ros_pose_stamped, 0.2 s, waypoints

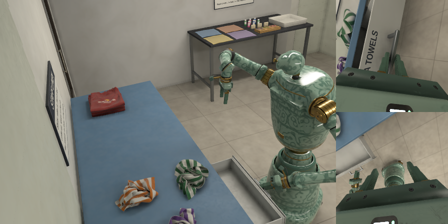R 459 -196 1087, 9 -2 -100, -23 -97 0, 80. L 436 223 705, 75 -50 -44, -50 0 -86, 16. Base. Camera 1226 1242 1986, -23 -83 -51, -94 32 -9
right_pose: {position: {x: 0.4591, y: -0.1958, z: 1.0866}, orientation: {x: 0.992, y: -0.114, z: 0.045, w: 0.007}}
right_gripper: {position: 0.0800}
left_pose: {position: {x: 0.4364, y: 0.2227, z: 0.7046}, orientation: {x: -0.502, y: 0.683, z: -0.499, w: 0.183}}
left_gripper: {position: 0.0164}
base: {forward: 0.0000, left: 0.0000, turn_left: 0.000}

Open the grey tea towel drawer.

right_pose: {position: {x: 0.4580, y: -0.1957, z: 1.0872}, orientation: {x: 0.992, y: -0.114, z: 0.047, w: 0.007}}
left_pose: {position: {x: 0.4060, y: 0.2239, z: 0.7071}, orientation: {x: -0.501, y: 0.683, z: -0.499, w: 0.182}}
left_gripper: {position: 0.0000}
